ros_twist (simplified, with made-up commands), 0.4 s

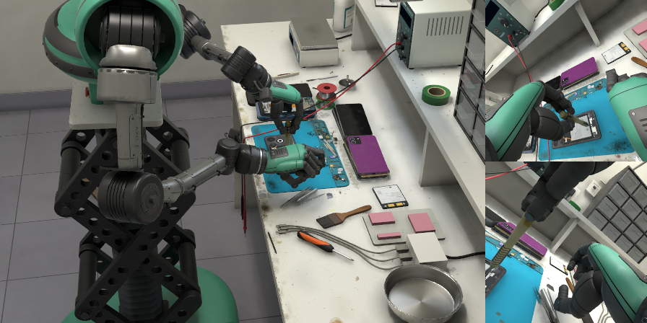R 398 -94 815, 62 1 -79, 79 2 62, 16, tips 17 25 106, 17 68 107, 6 44 74, -10 41 66, -21 39 60. L 352 6 888, 5 4 -100, -96 -27 -6, 5, tips 14 -37 124, 24 -57 125, 6 -58 125, -10 -43 56, -22 -42 51. Base. Camera 75 -1509 1888, 9 81 -58, 99 -12 -1

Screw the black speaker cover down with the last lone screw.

right_twist: {linear: {x: 0.000, y: 0.000, z: 0.000}, angular: {x: 0.00, y: 0.00, z: 0.00}}
right_gripper: {position: 0.016}
right_thumb: {thumb_x: 0.000, thumb_y: 0.000, thumb_z: 0.000}
right_index: {index_x: 0.000, index_y: 0.000, index_z: 0.000}
right_middle: {middle_x: 0.000, middle_y: 0.000, middle_z: 0.000}
right_ring: {ring_x: 0.000, ring_y: 0.000, ring_z: 0.000}
right_little: {little_x: 0.000, little_y: 0.000, little_z: 0.000}
left_twist: {linear: {x: 0.000, y: -0.003, z: 0.004}, angular: {x: 0.00, y: 0.00, z: 0.00}}
left_gripper: {position: 0.000}
left_thumb: {thumb_x: 0.000, thumb_y: 0.000, thumb_z: 0.000}
left_index: {index_x: 0.000, index_y: 0.000, index_z: 0.000}
left_middle: {middle_x: 0.000, middle_y: 0.000, middle_z: 0.000}
left_ring: {ring_x: 0.000, ring_y: 0.000, ring_z: 0.000}
left_little: {little_x: 0.002, little_y: 0.000, little_z: 0.003}
cmd_vel: {linear: {x: 0.000, y: 0.000}, angular: {z: 0.000}}
